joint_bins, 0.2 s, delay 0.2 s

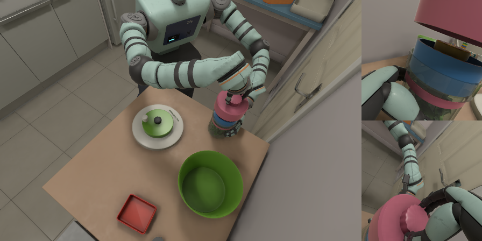R joints 106 46 -45 58 148 -117 -6, 614 -110 213, 0 0 -100, 3 100 0, 41, tips 13 14 104, 18 67 105, 4 67 105. L joints 80 33 -57 78 104 -32 54, 615 -106 49, -29 -86 -42, -95 32 0, 81, tips 13 8 103, 18 -92 101, 3 -91 105. Torso joints 142. Base. Camera 811 -493 687, -39 33 -86, 54 84 8

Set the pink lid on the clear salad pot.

124 130 128 133 125 130 127 82 128 128 128 128 128 128 128 128 128 128 128 128 128 128 128 128 227 127 129 128 128 128 128 128 129 129 128 128 128 128
